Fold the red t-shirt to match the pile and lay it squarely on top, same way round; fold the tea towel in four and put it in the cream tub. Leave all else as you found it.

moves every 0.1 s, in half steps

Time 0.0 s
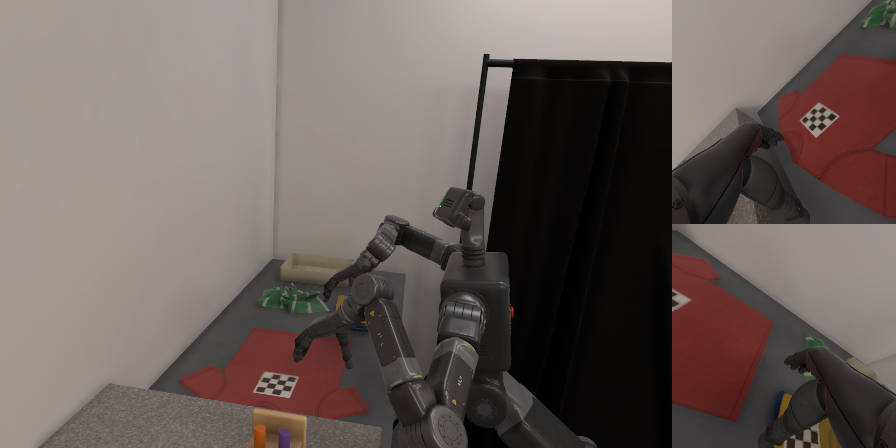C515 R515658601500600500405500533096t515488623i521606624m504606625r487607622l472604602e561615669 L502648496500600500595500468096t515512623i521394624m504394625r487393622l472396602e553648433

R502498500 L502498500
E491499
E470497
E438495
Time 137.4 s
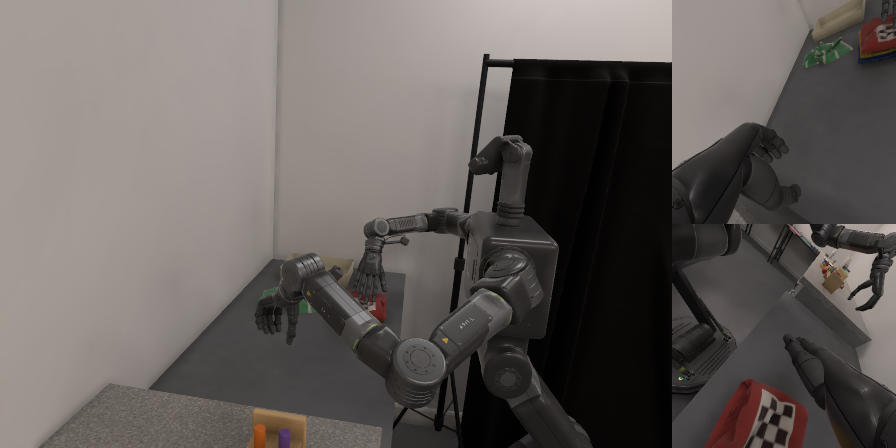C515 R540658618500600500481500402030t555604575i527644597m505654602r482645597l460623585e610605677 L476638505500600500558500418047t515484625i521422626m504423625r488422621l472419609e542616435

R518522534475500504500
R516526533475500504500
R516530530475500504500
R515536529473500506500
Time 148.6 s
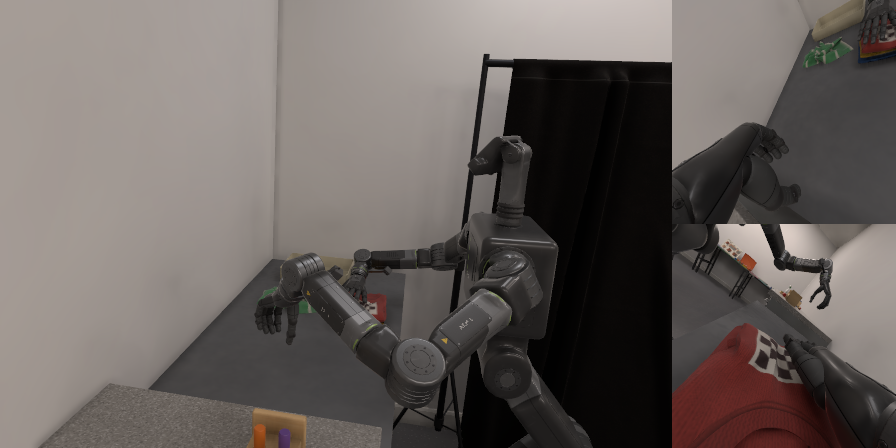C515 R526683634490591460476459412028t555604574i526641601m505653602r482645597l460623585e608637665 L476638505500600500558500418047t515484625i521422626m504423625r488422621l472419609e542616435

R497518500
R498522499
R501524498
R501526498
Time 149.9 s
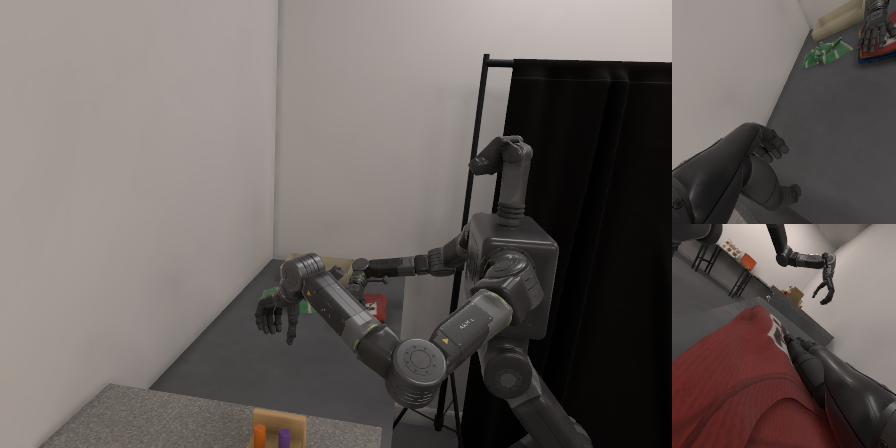C515 R525692634489591459476458412030t555604574i527645595m504654601r482645597l460623585e605641661 L476638505500600500558500418047t515484625i521422626m504423625r488422621l472419609e542616435

Ri501501495r500499502
Ri501501497
Ri500503498m500499501r500498502
Ri499498505
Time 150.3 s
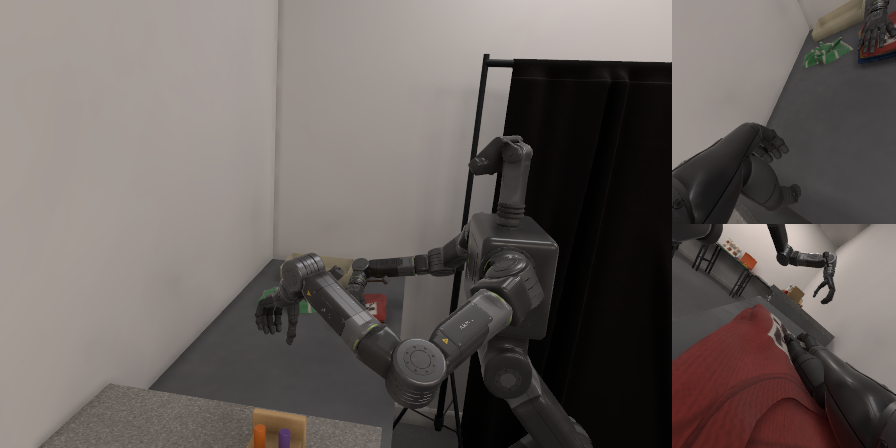C515 R525692634489591460476458412031t556604574i528647590m504654601r482646597l460623585e605641661 L476638505500600500558500418047t515484625i521422626m504423625r488422621l472419609e542616435

Rt500499501i499497506r500498502
R501498498t500499502i499497504m500500501r500498502
R503490500i500498503
R503478500
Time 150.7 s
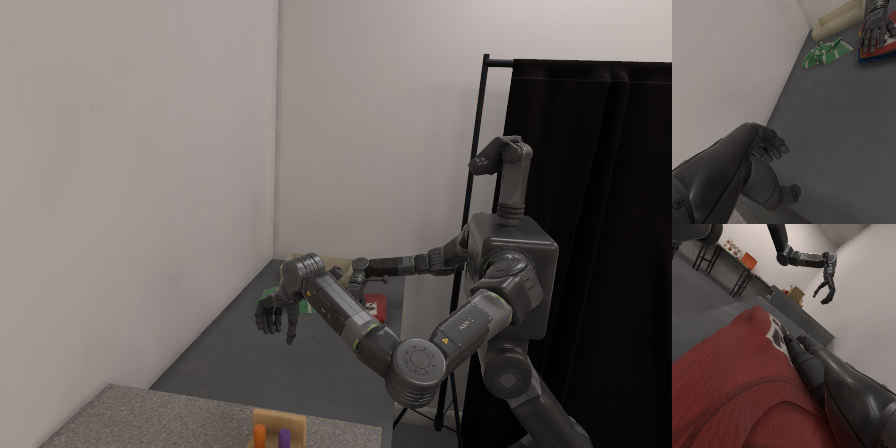C515 R526691634490591460476459412031t556603575i527644595m504654602r482644598l460623585e606641662 L476638505500600500558500418047t515484625i521422626m504423625r488422621l472419609e542616435

R501466498i500499502
R500458500e508478515
R500458500t500501499r500501499
R501460498500502500500m500500499
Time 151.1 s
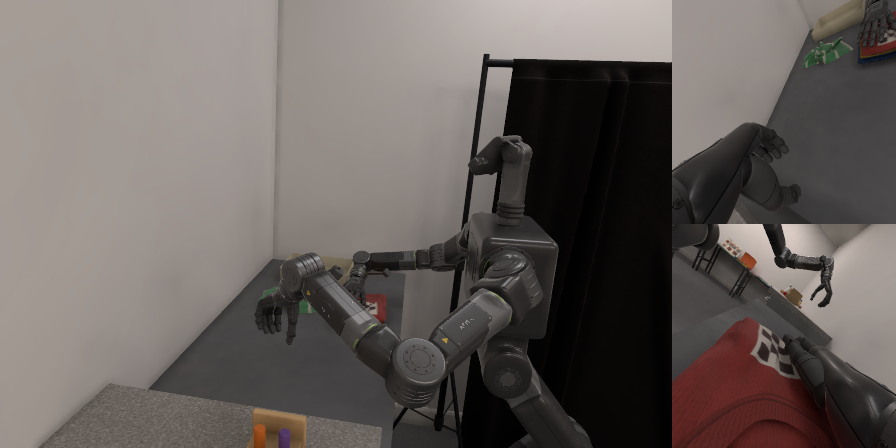C515 R525684634489591461476459412030t556603575i527643597m504653603r482644598l460623585e607637664 L476638505500600500558500418047t515484625i521422626m504423625r488422621l472419609e542616435

R501462498500504500500
R498462496503508500500
R494462495504514498500t501500500
R491464492504516498500
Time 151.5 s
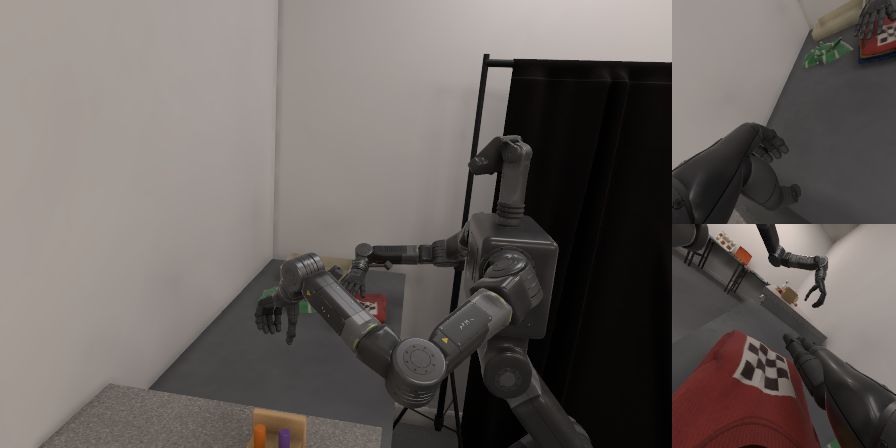C515 R525678633488592462472461413029t556604574i527643597m504653602r482644598l460623585e610634667 L476638505500600500558500418047t515484625i521422626m504423625r488422621l472419609e542616435

R487464491503516500500
R484464488503514500500t499500500
R479464487504514498500t498501500
R479470487504514498500
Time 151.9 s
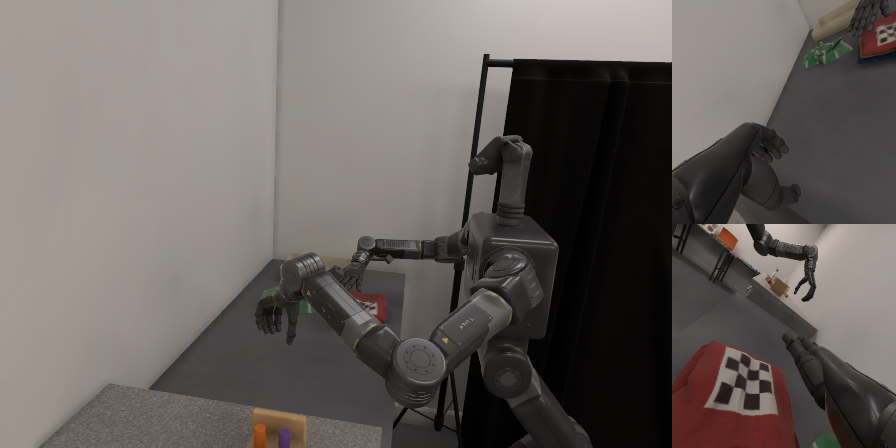C515 R521670632485593467460464416030t557603574i527643597m504653602r482645598l460623585e611631669 L476638505500600500558500418047t515484625i521422626m504423625r488422621l472419609e542616435

R481474488503512500500t500501500
R485480492503508500500t500500499
R490484494500506500500t501500500
R495492496500504500500t499500500
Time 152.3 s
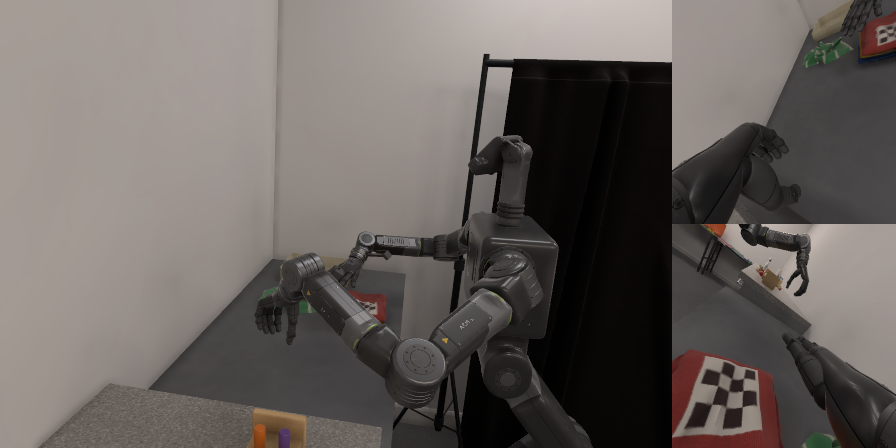C515 R518666630484594470454465418030t557603574i527643597m504653602r482645598l460623585e610630669 L476638505500600500558500418047t515484625i521422626m504423625r488422621l472419609e542616435

R500496497
hold
hold
R488484511505506497500
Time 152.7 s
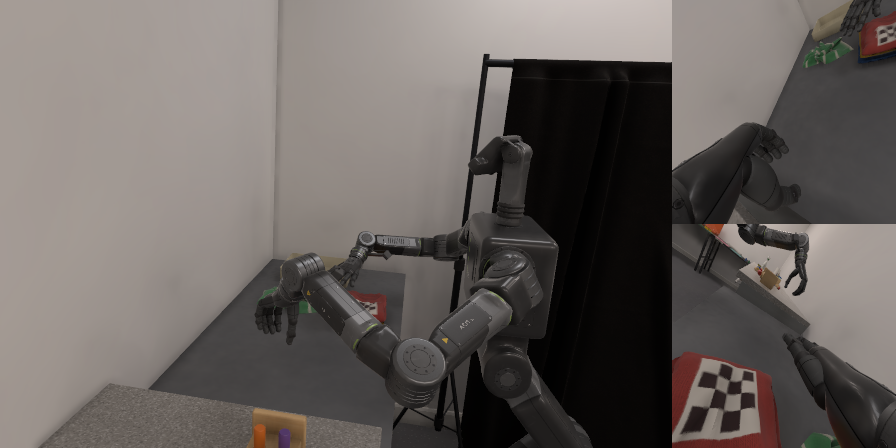C515 R517665630483594470454465418029t556604574i527643597m504653602r482645598l460623585e610630669 L476638505500600500558500418047t515484625i521422626m504423625r488422621l472419609e542616435

R473468522511510494500
R464458529514512491500t501500500
R465460528514512491500t500500501
R465462528514514491500
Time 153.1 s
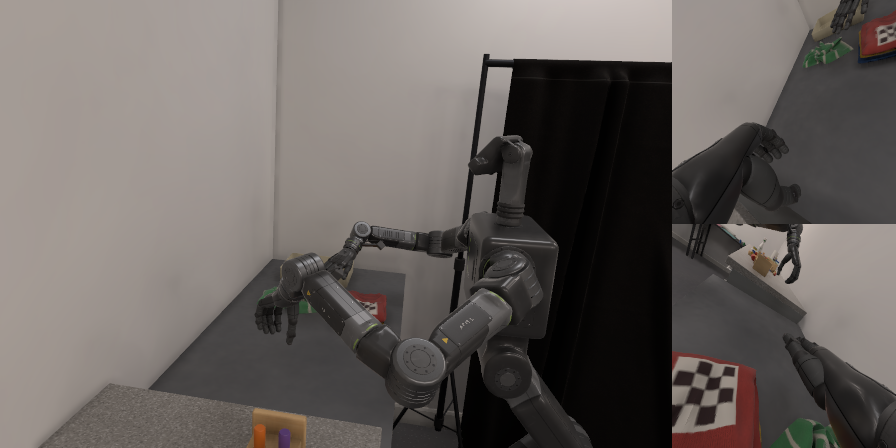C515 R512660634486597478447474419029t556604574i527643597m504653602r482645598l460623585e604626670 L476638505500600500558500418047t515484625i521422626m504423625r488422621l472419609e542616435

R468464525512514492500t499500500
R481476515508508497500t501500500
R495488506504502498500t500500499
R503498500
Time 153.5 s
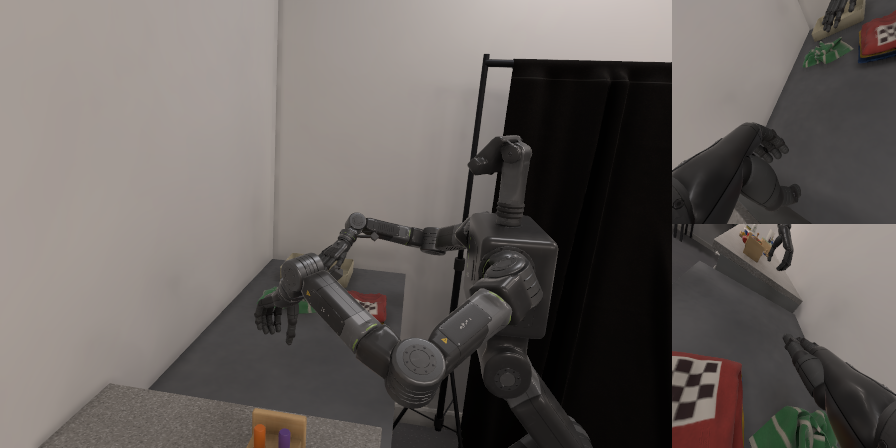C515 R506654639490598486440483422029t556604574i527643597m504653602r482645598l460623585e599624670 L476638505500600500558500418047t515484625i521422626m504423625r488422621l472419609e542616435

Rt499500500
hold
Rt503498502i499499502m500500501
Rt519481512i498491510m500493507r500498502
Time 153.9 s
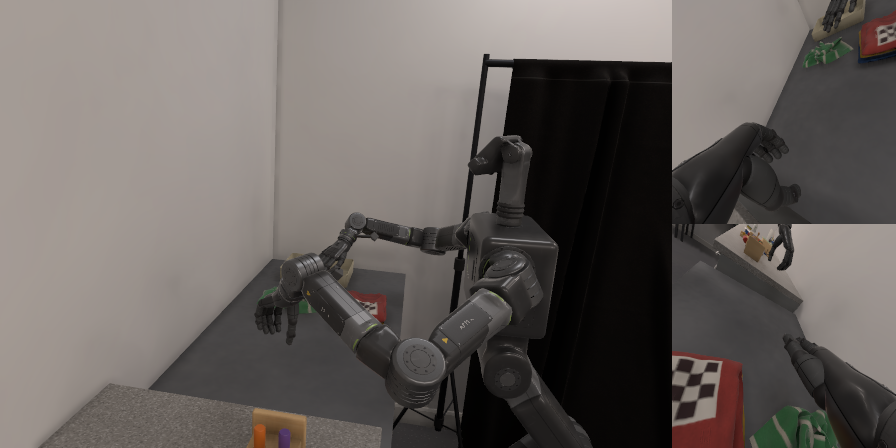C515 R506654639490598486440483422031t558602575i527643598m504654602r482644598l460623585e599624669 L476638505500600500558500418047t515484625i521422626m504423625r488422621l472419609e542616435

Rt521453530i496478520m500479517r502489510l502497504
Rt500425544i495469523m500465520r503483515l506491510
Rt456410539i496477514m500466514r504470519l508489511
Rt446429521i498484508m500477508r503478513l508488510
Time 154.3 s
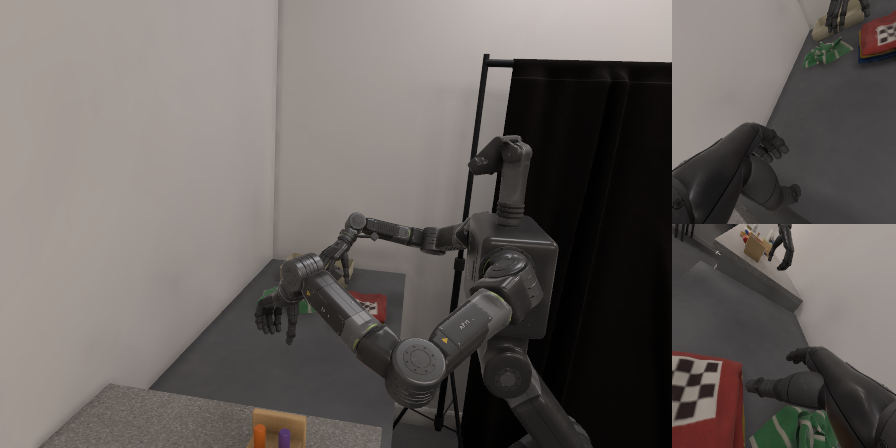C515 R506654639490598486440483422082t549516625i521612621m504615624r486620617l467614596e599624669 L476638505500600500558500418047t515484625i521422626m504423625r488422621l472419609e542616435

Rt458459504m500487502r502484507
Rt482481497r501491503l503496503
Rt490493498i500498501l502497502
Rt494501500i500497501m500499500l502496503 Lt500499500i500501500m500501500
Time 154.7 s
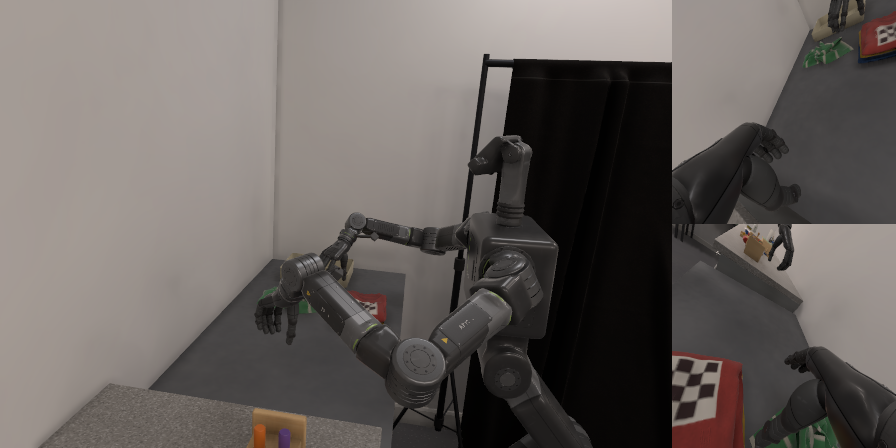C515 R506654639490598486440483422096t518488623i521606624m504607625r487607621l471607601e599624669 L476638505500600500558500418047t515484625i521422626m504423625r488422621l472419609e542616435

R499498502t496510501i500489501m500494500r500493500l501493504 L503498497500498500500t500498500i500502500m500502500r500505500l500505500
R493500508501502498500t498511501i500487501m500488500r500488500l501490506 L503496497500496500500t501489498i500506499m500503499
R488502516504502498500t499512500i500487500m500487500r500488500 L502496494500492500500t500497500i500503500m500503500r500502500l500502500
R482504524505502497500t499511500i500488500m500487501r500488500 L501494493500490500500t500494499i500504499r500501500l500502500
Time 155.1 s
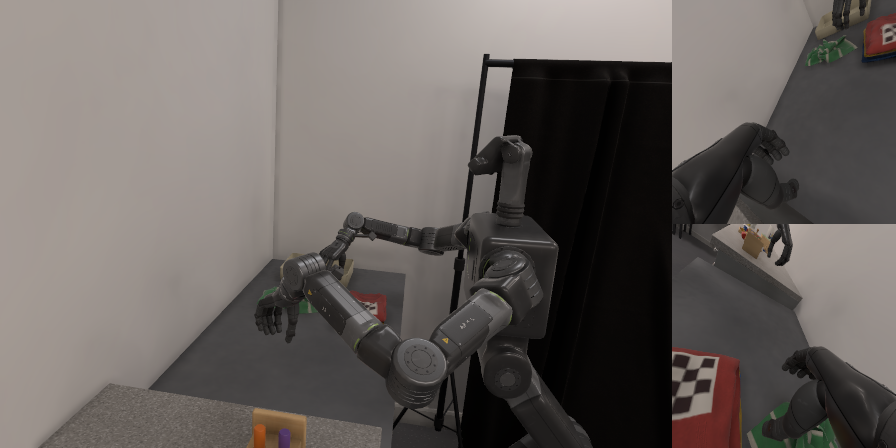C515 R504655642491599488439484422075t515502625i521591625m504594625r487595622l472596606e597624669 L476638504500600500561500421037t516478624i521426625m504426625r488426621l472423609e542616435

R479508527505502497500t500511500i500487500m500487500r500488500l500494503 L502494491500488500500t501484496i500509498m500506499r500501500
R478508526505504497500t500512500i500488500m500488500r500488500l500492503 L504494490500488500500t500497500i500502500m500501500
R482510524504504495500t500511500i500488500m500488500r500488500l500492502 L505494488500488500500t500490498i500505499m500504499
R484512521505504497500t500510500i500490500m500488500r500488500l500489501 L506494490500488500500t499511502i500495501m500498500
